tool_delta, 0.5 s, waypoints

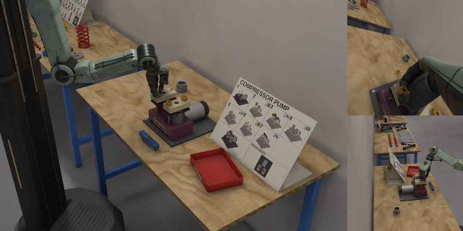R -83 913 1637, 1 100 0, 34 0 94, 18, tips 18 37 148, 31 75 150, 7 73 149, -14 52 67. Base. Camera 1103, 0 54 84, 100 1 0

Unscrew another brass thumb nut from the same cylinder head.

R502500499500501442487t500499500i500501500m500501500r500500500 B500500500
